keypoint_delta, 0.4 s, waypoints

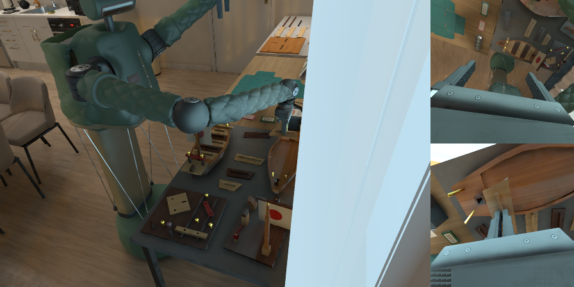R 259 772 1136, 0 100 -1, -39 -1 -92, 5. L 14 284 1346, 0 100 0, -26 0 -96, 110. Camera 907, -5 58 81, 100 8 0

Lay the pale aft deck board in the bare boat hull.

R527533490501500497505500505 L499500500
